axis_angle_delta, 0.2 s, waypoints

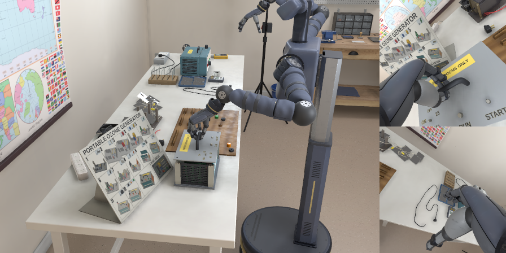R 362 -410 441, 0 0 -100, 100 0 0, 96, tips 15 -12 123, 21 106 124, 4 106 125, -13 107 122, -28 104 102. L 390 531 175, -1 2 -100, -98 -21 0, 8, tips 14 -35 124, 24 -58 125, 7 -58 126, -10 -43 56, -22 -42 51. Base. Camera -45 1950 909, 29 -86 -42, -95 -32 0

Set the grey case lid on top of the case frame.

right position: 0.0 -0.1 0.0
left position: 0.0 -0.1 -0.1; rotation: 0.94 0.34 -0.05 0.2; gripper: 0.0; thumb: 0.2 -1.5 -0.5; index: -0.2 0.7 -0.2; middle: -0.1 0.8 -0.4; ring: 0.1 0.1 0.0; little: 0.1 0.1 0.1
base: 0.0 0.0 0.0
